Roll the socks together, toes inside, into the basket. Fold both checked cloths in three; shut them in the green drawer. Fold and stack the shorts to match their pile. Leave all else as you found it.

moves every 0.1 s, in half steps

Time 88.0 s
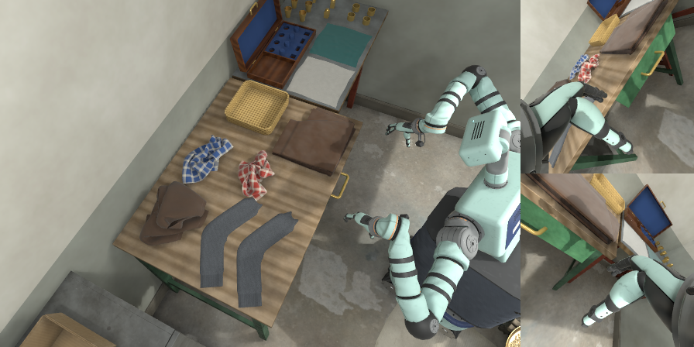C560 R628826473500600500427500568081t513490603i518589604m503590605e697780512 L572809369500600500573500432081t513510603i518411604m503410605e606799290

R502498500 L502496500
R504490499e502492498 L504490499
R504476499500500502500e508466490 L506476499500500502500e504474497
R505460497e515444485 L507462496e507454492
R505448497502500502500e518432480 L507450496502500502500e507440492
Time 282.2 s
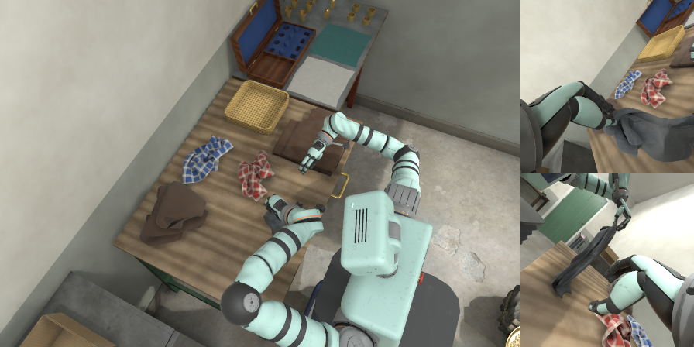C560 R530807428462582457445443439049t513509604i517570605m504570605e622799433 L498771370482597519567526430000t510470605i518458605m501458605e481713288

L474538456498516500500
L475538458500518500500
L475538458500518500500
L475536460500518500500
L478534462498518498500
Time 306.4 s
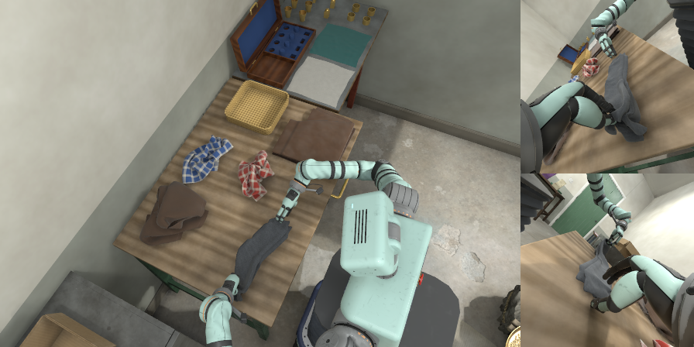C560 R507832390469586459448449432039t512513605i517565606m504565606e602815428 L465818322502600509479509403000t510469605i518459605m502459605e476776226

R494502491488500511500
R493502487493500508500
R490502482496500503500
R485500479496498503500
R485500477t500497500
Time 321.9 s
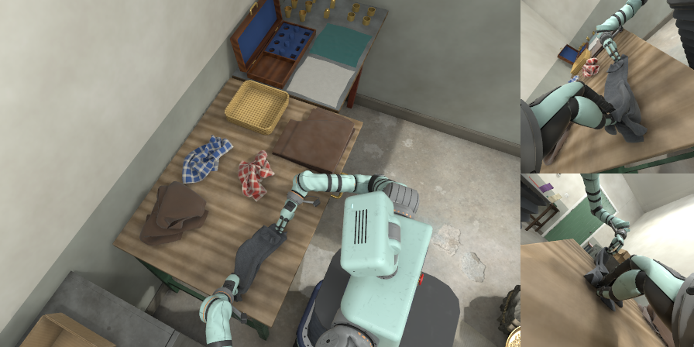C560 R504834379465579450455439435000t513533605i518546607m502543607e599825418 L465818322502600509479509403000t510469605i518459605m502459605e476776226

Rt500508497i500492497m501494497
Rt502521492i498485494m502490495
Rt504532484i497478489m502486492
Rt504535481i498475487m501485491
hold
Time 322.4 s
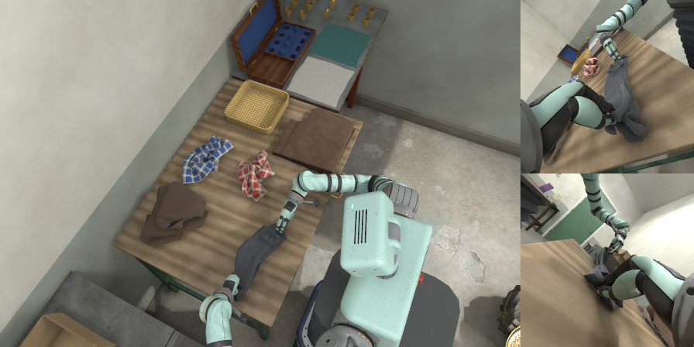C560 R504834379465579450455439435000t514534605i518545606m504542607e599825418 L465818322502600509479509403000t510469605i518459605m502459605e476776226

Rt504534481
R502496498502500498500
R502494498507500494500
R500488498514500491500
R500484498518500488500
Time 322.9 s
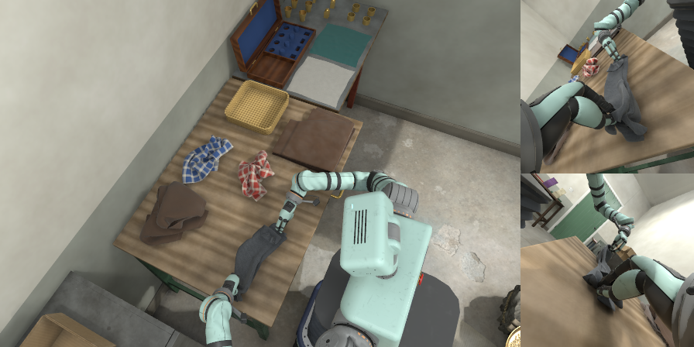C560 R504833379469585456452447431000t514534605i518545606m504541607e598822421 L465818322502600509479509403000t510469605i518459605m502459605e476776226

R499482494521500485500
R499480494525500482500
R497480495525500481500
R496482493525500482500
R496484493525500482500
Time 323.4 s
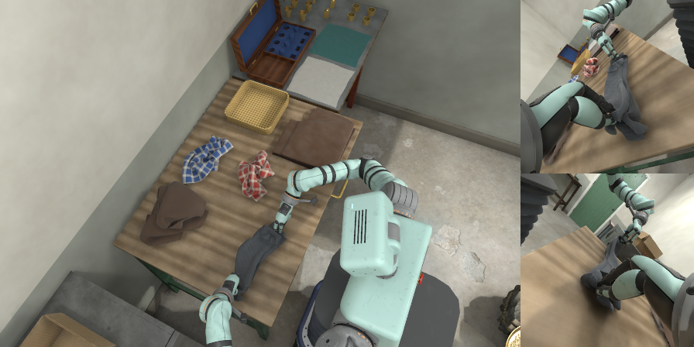C560 R503830378484596478445473421000t514534605i518545606m504541607e588812431 L465818322502600509479509403000t510469605i518459605m502459605e476776226

R496486493525500482500
R494488491525498482500
R494488491525500482500
R492488489525500482500
R491488488525500482500e432466498
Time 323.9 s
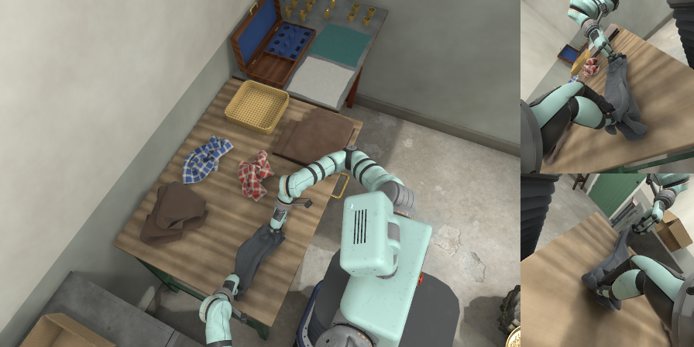C560 R501827376501600502443503418000t514534605i518545606m504541607e572801436 L465818322502600509479509403000t510469605i518459605m502459605e476776226

R489488488525500482500
R489490488525500482500
R489492486525500481500
R489492486525500482500
R489494486525500482500
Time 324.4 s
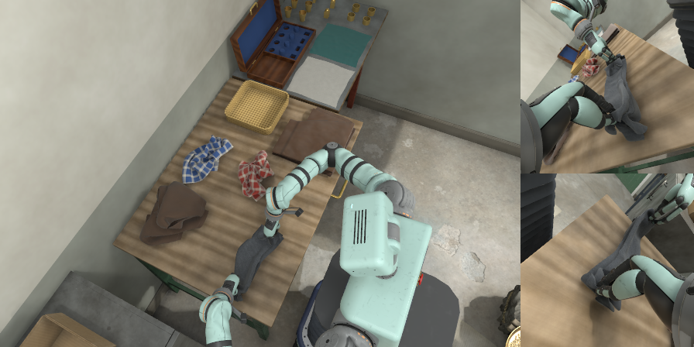C560 R498826373519595526446532422000t514534605i518545606m504541607e554790433 L465818322502600509479509403000t510469605i518459605m502459605e476776226

R489496486525500482500
R491498486525500482500
R491500486525500482500
R491500488525498482500
R491502488525498482500
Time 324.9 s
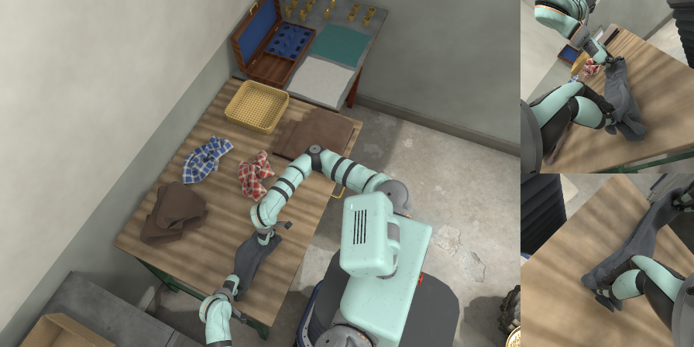C560 R496826370534581548454559433000t514535605i518545606m504540606e537779424 L465818322502600509479509403000t510469605i518459605m502459605e476776226

R491504488525500482500
R491506488525500482500
R493506487525500484500e461486449
R494506489524500487500
R494506491518500488500
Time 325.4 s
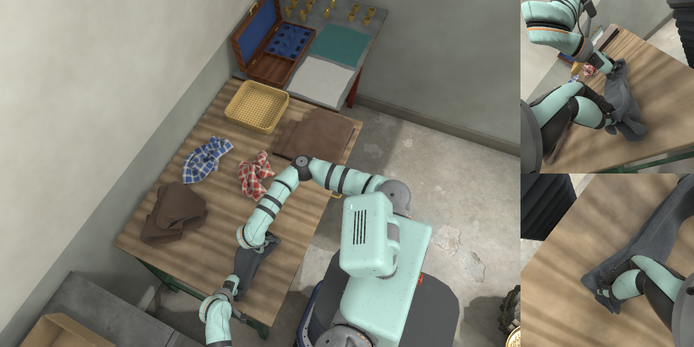C560 R493828368545561565465579450000t514535605i518545606m504540606e525773410 L465818322502600509479509403000t510469605i518459605m502459605e476776226

R496504493512500491500
R499502496509500496500
hold
hold
hold
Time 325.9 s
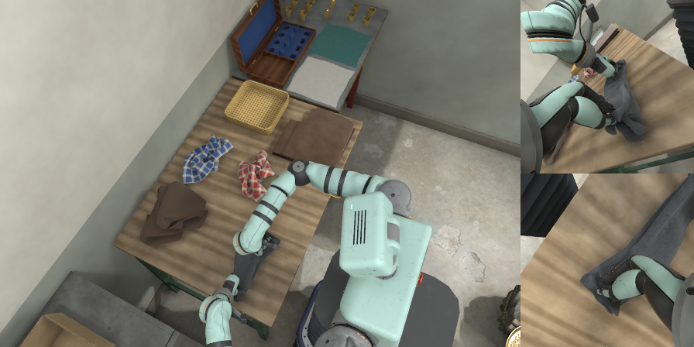C560 R493829367547556568468583455000t514535605i518545606m504540606e522771405 L465818322502600509479509403000t510469605i518459605m502459605e476776226

hold
L499502496498500500500
R502498500 L498506490496502501500
R500498498 L497510486494504501500
R499498496 L497516486494504501500
R499498494 L498520488493504504500
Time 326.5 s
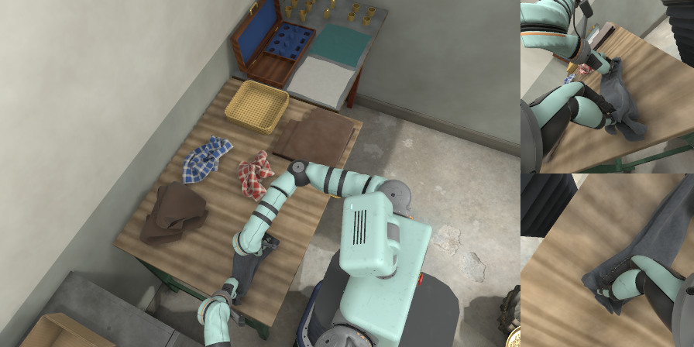C560 R492829366547556568468583455000t514535605i518545606m504540606e522772404 L464821319502600505477505403000t510469605i518459605m502459605e477776225

R499498494 L498520490491504504500
R499498496 L501520494488504502500
R499498496 L504522499487506505500
R499498494 L505524503487506505500
R499500494 L507522505485504505500
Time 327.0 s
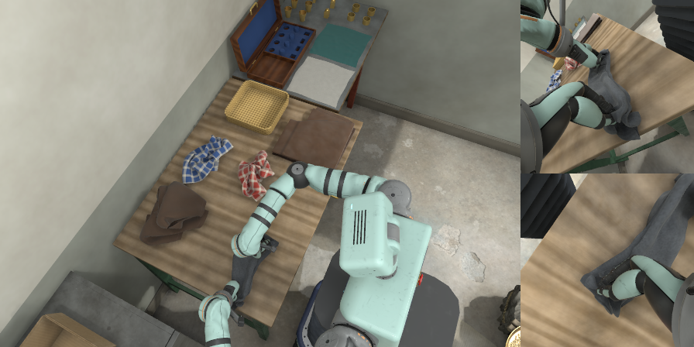C560 R491829365547556568468583455000t514535605i518545606m504540606e521772402 L463827317499600496473495404000t510469605i518459605m502459605e475778229

R499500496 L505516503487502505500
R500500498 L505510505490502502500
R502498498 L505504503
hold
L504496501500500502500
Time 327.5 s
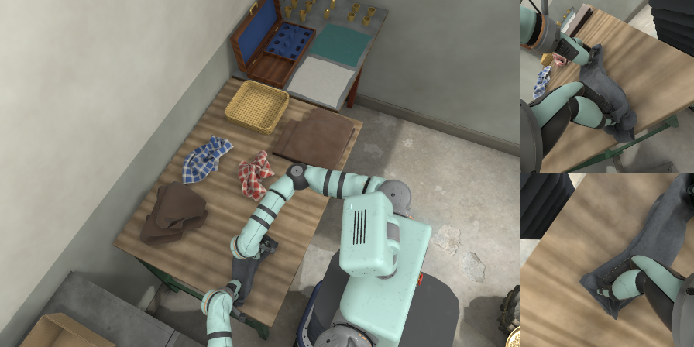C560 R490830364547556568468583455000t514535605i518545606m504540606e521772401 L464831318496599487471486405000t510469605i518459605m502459605e473779232

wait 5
R502496502 L502498502
hold
hold
Li497522487
Rt502523488i498483492m500493495 Lt505475488i498513493m502503496
Rt500503497i499499498m500508500 Lt503498498i500493500m502489500
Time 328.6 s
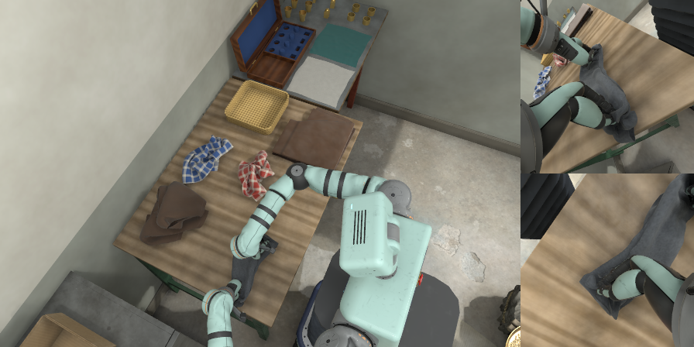C560 R490830364547556568468583455000t513535605i518545606m502540606e521772401 L464832318496599487471486405000t510468605i519458605m502457605e473779232

Rt499489500i500511500m500514500 Lt502515500i500480500m501480501
Rt499486500i501514500m501515500 Lt502519500i499481500m501481501
Rt499485501i500512499m501512499 Lt502518500i499482499m501487500
Rt500493500i500504499m501505499 Lt501508500i499493500
Rt500499500 Lt500501500i500498500m500498500
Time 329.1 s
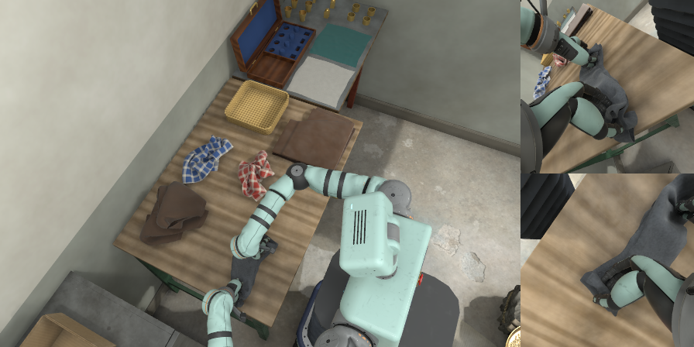C560 R490830364547556568468583455023t512521604i518558605m504556605e521772401 L464832318496599487471486405037t513486605i517436605m504437605e473779232

Ri500499500m500501500
R504498501
hold
Rm500501501
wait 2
R499490496495500503500t500494500i500506500m500508500 L502484500504500499500
R494482489489500506500t500488500i500512500m500516500 L502470498509500496500
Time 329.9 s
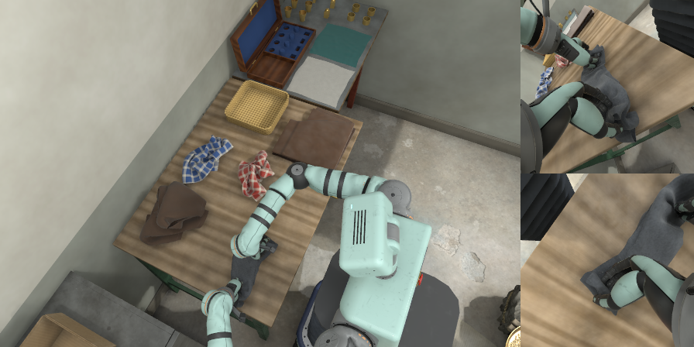C560 R490829363546559566466581452028t512519604i518560605m503560605e521772402 L464829318496599489471489405036t513485605i518436605m503436605e473779231

R491474488484500510500t500485500i500514500m500521499 L499458496515500495500
R492470489481500514500m500513499 L497450496517500494500
R499468496477500517500t500494500m500504500 L497448496515500495500
R505466505475500518500m500497500 L498452498513500495500
R509464512475500518500e533516550 L498456498511500496500
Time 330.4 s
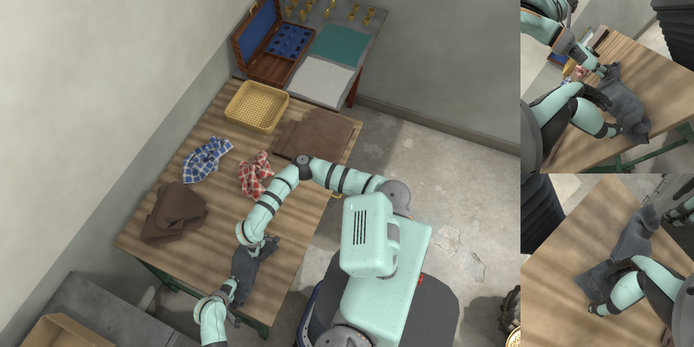C560 R488821361536577552456564437054t512506605i518572605m503574605e525772410 L463817318501600504471504404036t513485605i518436605m503436605e476774226

R513464516475500518500 L498458498510500498500
R516468519475500518500 L497460496508500498500
R517472523475500518500 L498462498507500496500
R518478525475500516500 L498462500509500496500
R518484525475500516500 L498464500510500498500
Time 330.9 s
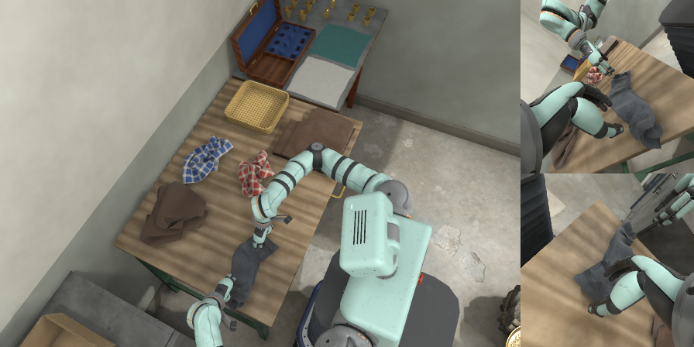C560 R492814366521593531447538424053t512506605i518572605m503573605e538778425 L461807317504599513471513405036t513485605i518436605m503436605e477771223

R519492525475500518500 L496464501506500499500
R522498528475500518500 L496464503504500499500
R523502532475500516500e571554528 L497464505504500499500
R525506533475500516500 L497464505504500497500
R528510535475500518500 L497466505504500499500
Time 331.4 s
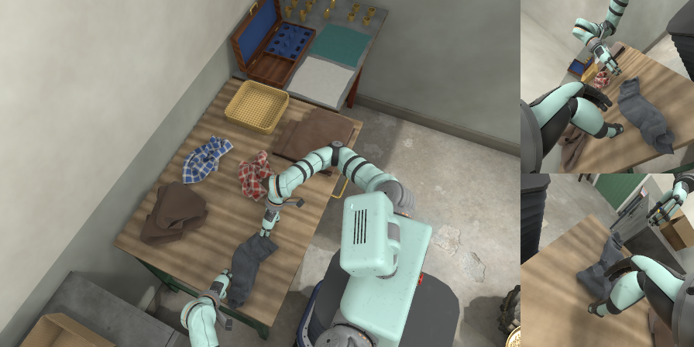C560 R497815374505600507443509418053t512506605i518572605m503573605e557791434 L460797318505598517472517406036t513485605i518436605m503436605e477768223

R530514537475500518500 L497468505504500499500
R530516537477500517500 L497470507504500499500
R528518537479500515500 L497474507504500499500
R523516530484500512500 L499478504
R517514521489500508500 L498484502
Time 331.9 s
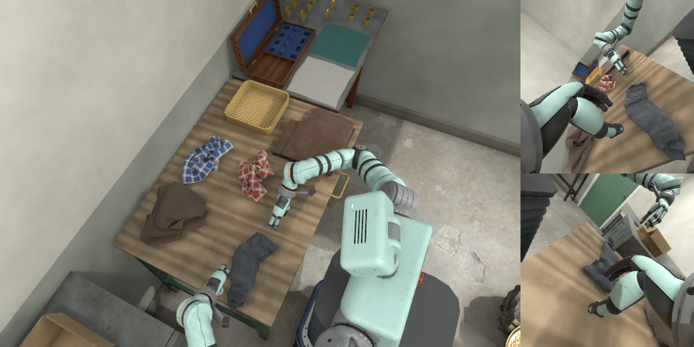C560 R503820383491599488444485419053t512506605i518572605m503573605e580802437 L459791320506598520472520406036t513485605i518436605m503436605e476766225

R510506510495500503500 L500492502
hold
R502498500
hold
R502498498498500500500 L502496500
R497502495496502503500
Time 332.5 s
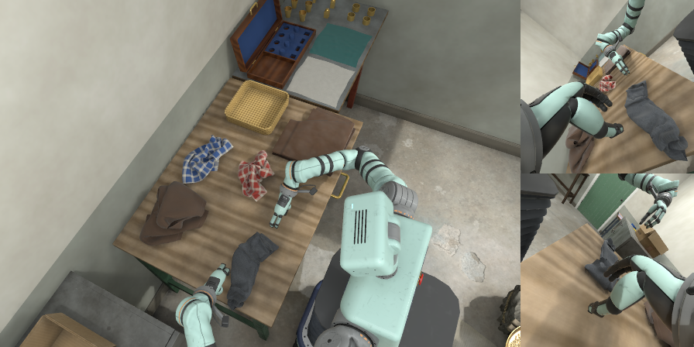C560 R504821383490598485444482419053t512506605i518572605m503573605e583804436 L458790320506598520472520406036t513485605i518436605m503436605e475766225

R492506491493502506500
R487510486489502508500
R482514483488504511500
R479516480486506511500e501548465
R479516478484506513500
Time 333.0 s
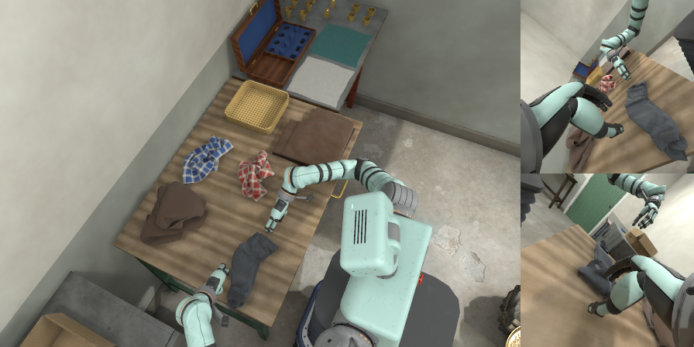C560 R498825379481595475443468424053t512506605i518572605m503573605e584812430 L458790320506598520472520406036t513485605i518436605m503436605e475766225

R479518476482504514500
R481518475482504514500
R483516477484504513500
R484516481486504513500
R488512482488502511500
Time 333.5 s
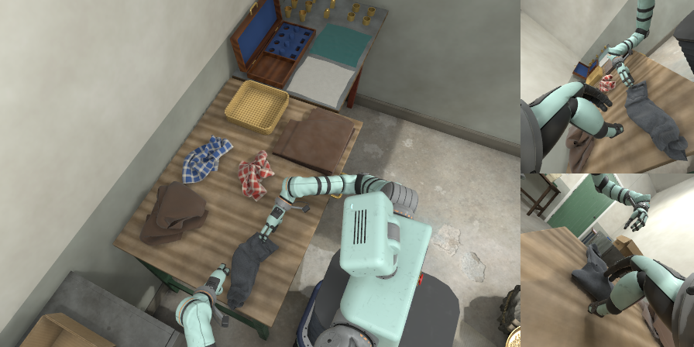C560 R492830372469587461446450432053t512506605i518572605m503573605e585823419 L458790320506598520472520406036t513485605i518436605m503436605e475766225

R491508488491500508500
R496502493
hold
hold
hold
R502502502498500500500t500505500i500495500m500495500
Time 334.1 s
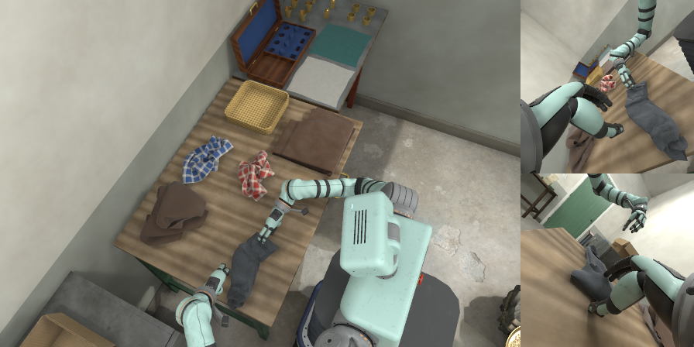C560 R491831371467585459447447434053t512507605i518572605m503573605e585825416 L458790320506598520472520406036t513485605i518436605m503436605e475766225

R502504502496500503500
R502504500t500505500i500495500m500495500
R502502498496500503500t500504500i500495500m500495500
R499502496496500503500t500504500i500495500m500495500
R499502496496500503500t500503500i500495500m500495500
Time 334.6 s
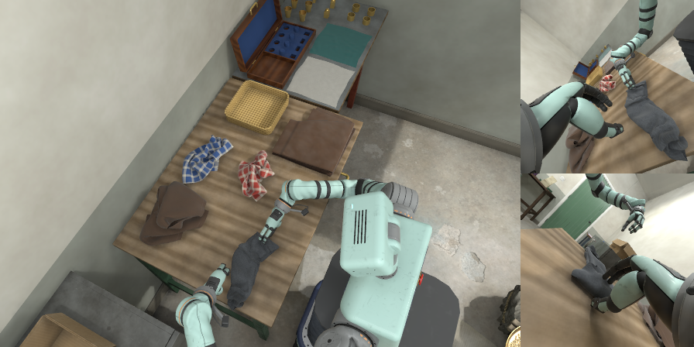C560 R491832371465583457448445435037t512515604i518564605m503565605e586827415 L458790320506598520472520406036t513485605i518436605m503436605e475766225

R502502498496500503500t500503500i500495500m500495500
R502502498496500503500t500503500i500496500m500495500
R500502498t500503500i500496500m500496500
R500502498496500503500t500503500i500496500m500496500
R499502496i500496500m500496500
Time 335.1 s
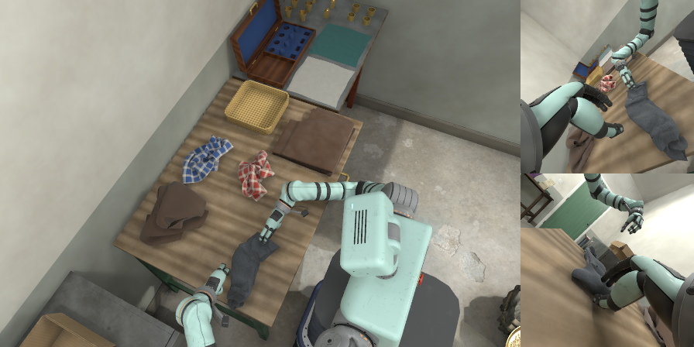C560 R491833370464581454449442437024t513522604i518557605m504558605e587828413 L458790320506598520472520406036t513485605i518436605m503436605e475766225

R499502496496500503500t500502500i500495500m500496500
R500502498t500502501i500495500m500496500
R500502498498500502500i500495500m500495500
R500504498497500505500t500502501i500495500m500495500
R500504498t500503500i500495500m500495500
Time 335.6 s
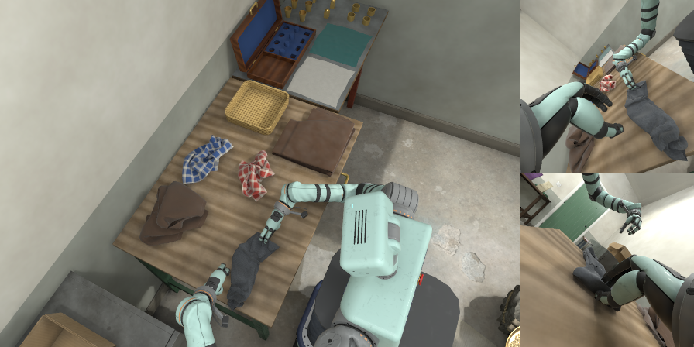C560 R490834369462579452451439438011t513528604i518550605m504551605e587829411 L458790320506598520472520406036t513485605i518436605m503436605e475766225

R499504496496500503500t500502500i500495500m500495500
R497502495t500502501i500494500m500495500
R496500493498500502500i500494500m500495500
R496500493498500502500t500502501i500493499m500494500
Rt500504500i500492498m500494500
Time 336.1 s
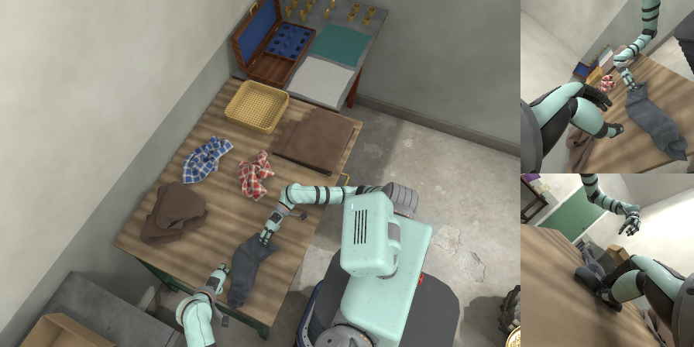C560 R489834368460577450452436440002t513531605i518546606m503546606e587830409 L459790320506598520472520406036t513485605i518436605m503436605e475766225

Rt499500500m500493499
Rt500507497i499492497m500495497
Rt502520492i497484493m501491495
Rt504531484i496477488m501488492
Rt504534481i496475486m501487492
Rt504534482
hold
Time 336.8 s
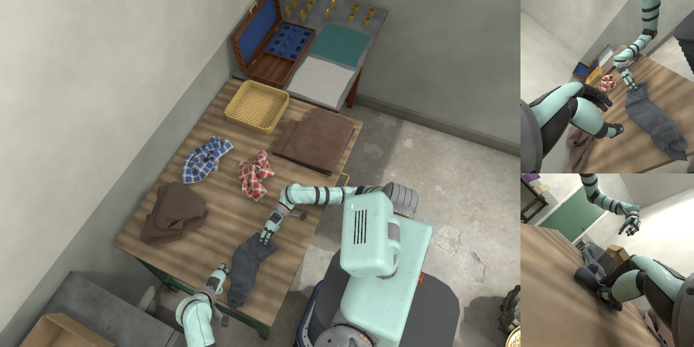C560 R489834368460577450452436440000t513532604i518544606m504543606e587830409 L458790320506598520472520406036t513485605i518436605m503436605e475766225

R502500500i496474486
R506496507504500497500
R512492516507502494500
R518490529511500492500
R524488538514500487500e506474538
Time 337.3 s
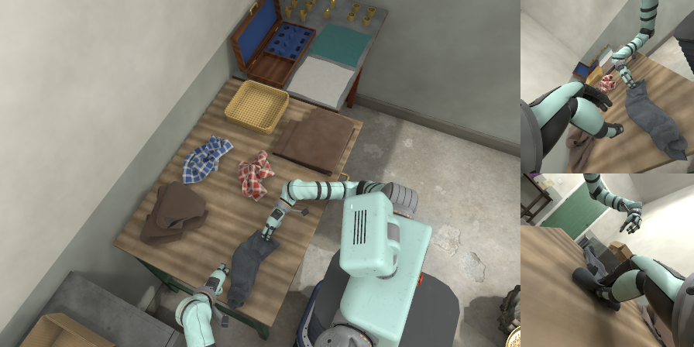C560 R492833373464582456449443436000t513532605i519544606m504544606e588828414 L458790320506598520472521406036t513485605i518436605m503436605e475766225

R528490543514500489500
R531494549511500492500
R532496553507500494500
R532496553507498494500
R529496551507498494500
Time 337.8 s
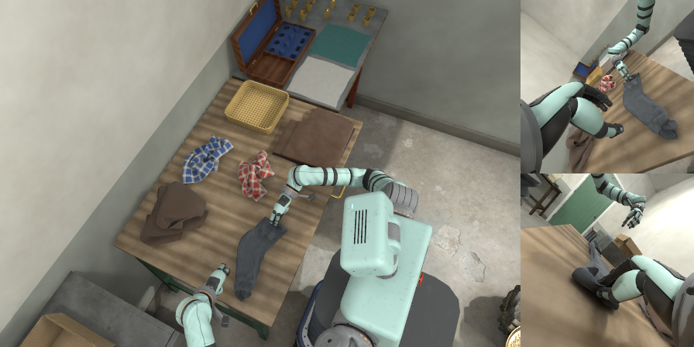C560 R500832387470588463445453431000t513532605i519543606m504543606e594821423 L458790320506598520472520406036t513485605i518436605m503436605e475766225

R526498548505500495500
R522498538503500495500
R518498529504500497500
R512498516
hold
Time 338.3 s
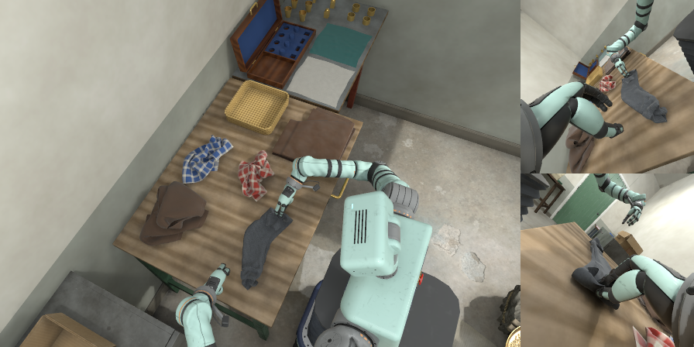C560 R504833395472590466444456430000t513532605i519543606m504543606e599816427 L458790320506598520472520406036t513485605i518436605m503436605e475766225

hold
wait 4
R500498498
hold
hold
R502494500505500497500
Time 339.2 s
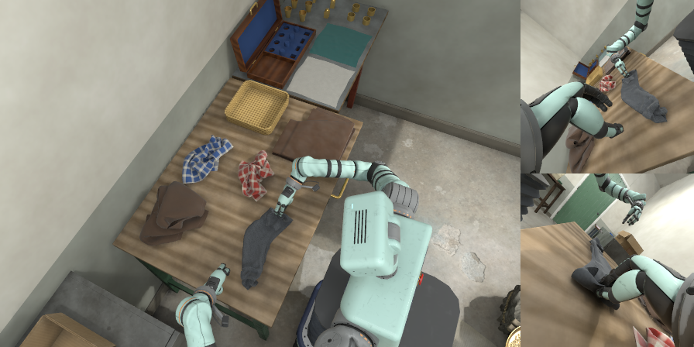C560 R504833395473590466443457430000t513532605i519543606m504543606e599816427 L458790320506598520472520406036t513485605i518436605m503436605e475766225

R502490498511500492500
R499486496514502489500
R497484495518502486500e474476522
R496484493519500484500
R496484491521500481500
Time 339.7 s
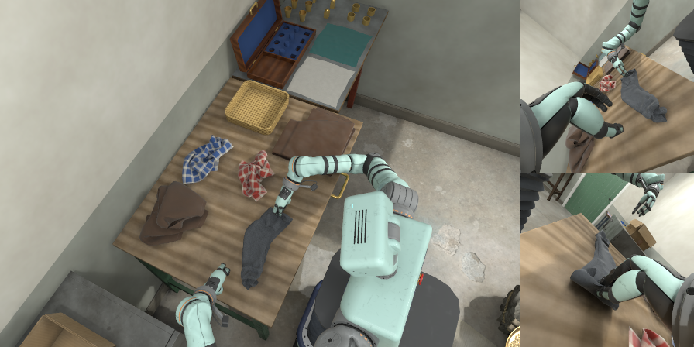C560 R504830394485597481438476425000t512532605i519543606m504543606e593810433 L458790320506598520472520406036t513485605i518436605m503436605e475766225

R496484491521502481500
R494484491521502483500
R494486491521500481500
R494488489521500481500
R492488489523502481500
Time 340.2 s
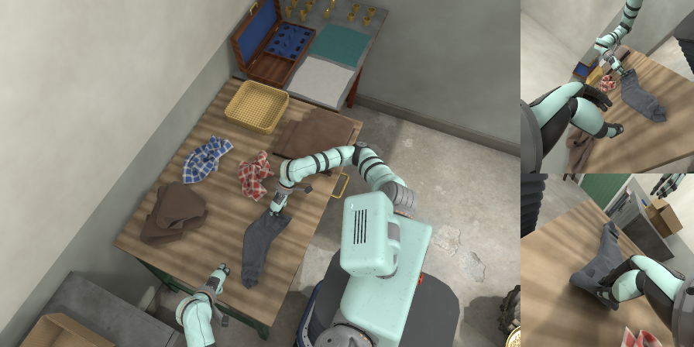C560 R502827392502600502436503424000t512532605i519542606m504543606e581799438 L458790320506598519472520406036t513485605i518436605m503436605e475766225

R492488489523502481500
R491488488521500483500 L502498498502500500500
R491490486521500483500
R491492488521500483500
R491492488517502484500
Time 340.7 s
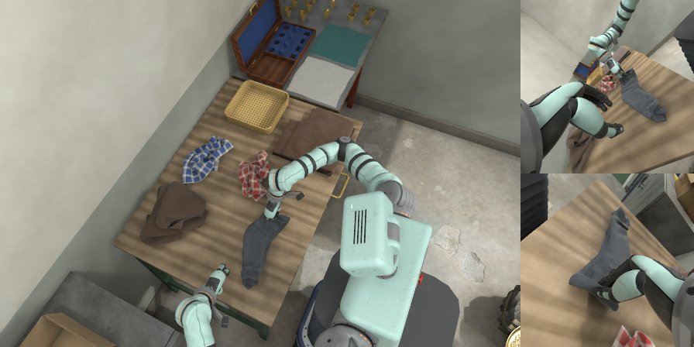C560 R499825390519596523438530428000t512532605i518542606m504543606e565790438 L458791320506598520472521406036t513485605i518436605m503436605e476766225

R494492489514502487500
R496494493511500492500
R499496496
R502498500502500500500
R502498500
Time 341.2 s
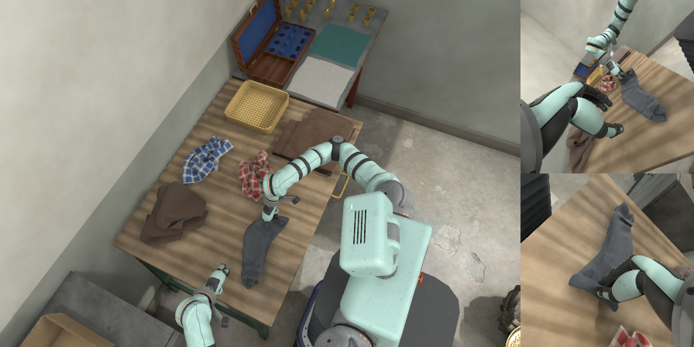C560 R498825389524593529439538430000t512532605i518542606m504543606e558786437 L458791320506598520472521406036t513485605i518436605m503436605e476766225

L502496502
L504498501t500496500i500503500m500503500
L509508504502502500500t500494500i500505500m500505500
L514518509506502499500i500505500m500505500
L519528514509502496500t500495500i500505500m500505500
L526538519511504496500t500495500i500505500m500505500
